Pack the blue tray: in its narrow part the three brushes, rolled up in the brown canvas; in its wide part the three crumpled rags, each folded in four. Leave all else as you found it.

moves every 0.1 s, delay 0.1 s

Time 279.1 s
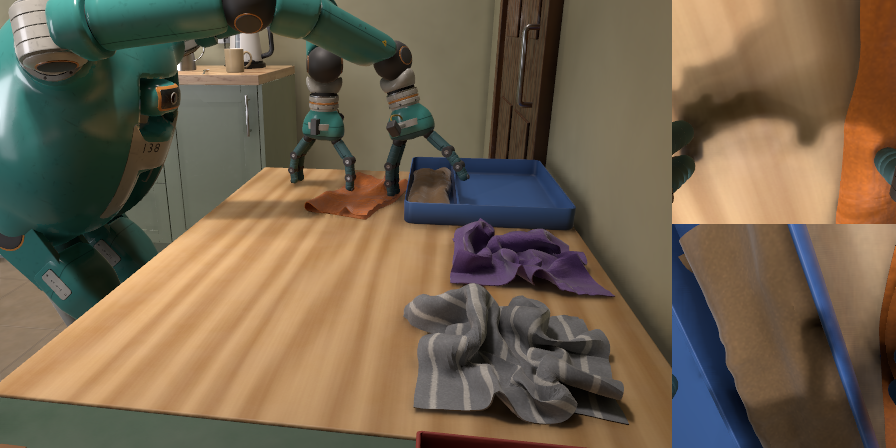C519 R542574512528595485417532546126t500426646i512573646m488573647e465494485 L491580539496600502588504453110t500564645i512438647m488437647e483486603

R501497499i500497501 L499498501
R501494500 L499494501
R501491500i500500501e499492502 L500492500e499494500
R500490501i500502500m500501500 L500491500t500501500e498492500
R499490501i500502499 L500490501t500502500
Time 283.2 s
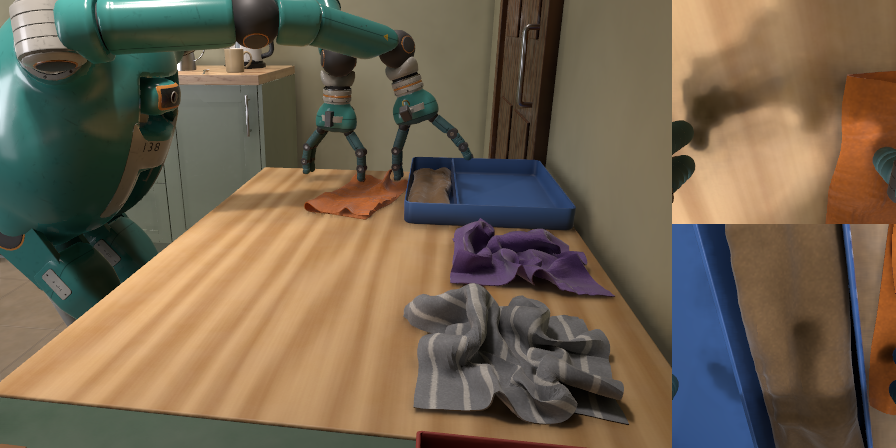C519 R547570530531594490410533530126t500426646i512573647m488573647e465500501 L498578551495600502590505456109t500564646i512438647m488437647e482484613

R498507501 L500505500
R497505500e501497501 L500503500
R496503501 L500502500t500501499
R495501502
R494501501 L500502500
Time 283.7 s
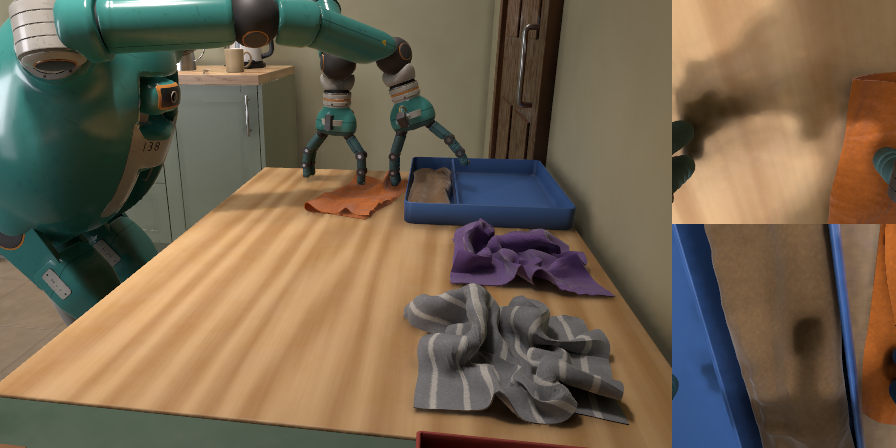C519 R546572531531594490410533530126t500426646i512573647m488573647e465500501 L498580551496600502590505456109t500564646i512438647m488437647e482485613

R494500501
R496500501
R497502501
R499503501
R500504500
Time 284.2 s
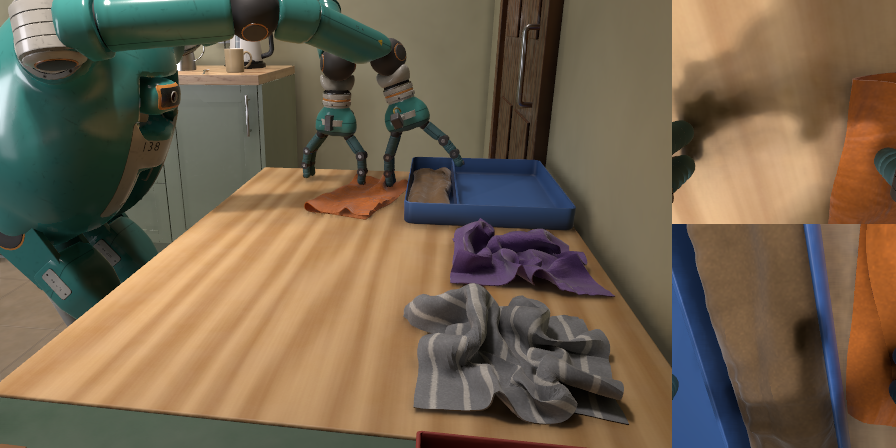C519 R543573531531594490410533530126t500426646i512573647m488573647e465497499 L498580551496600502590505456110t500564645i512438647m488437647e482485613

R500504500
R500503500 Lt500500501
R501502500
hold
R502502499
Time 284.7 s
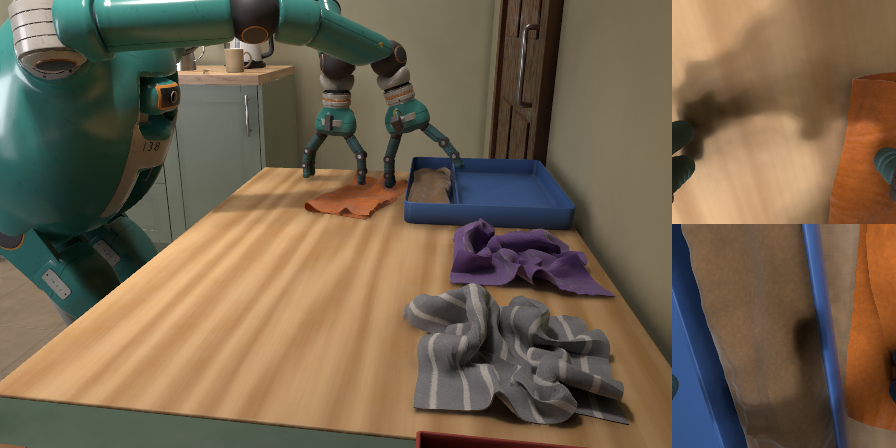C519 R544574531531595490410533530126t500426646i512573647m488573647e465498499 L498580551496600502590504456110t500564646i512438647m488437647e482485613

R504502499
R505501499
R506501499
R507501498
R507501498i500498500
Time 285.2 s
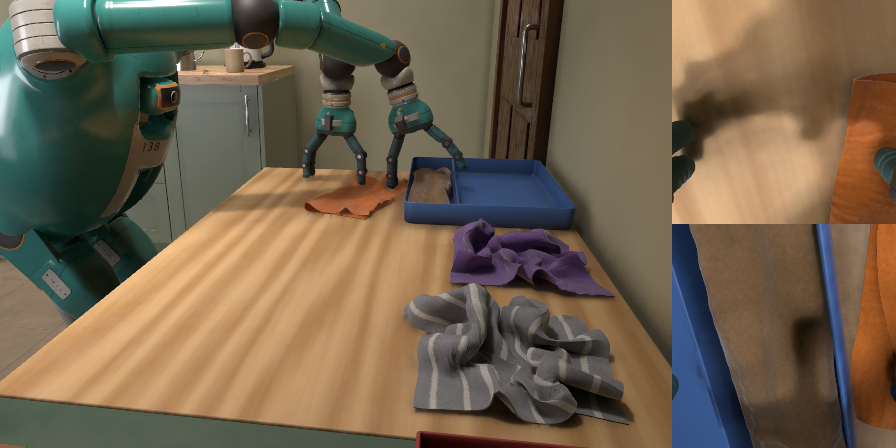C519 R545574531531595490410532530126t500426646i512575646m488574646e465500500 L498580551496600502590504456110t500564646i512438647m488437647e482485613

R507501498i500497501
R508501497
R510501497i500497501m500498501 Lt500500499
R508501498
hold
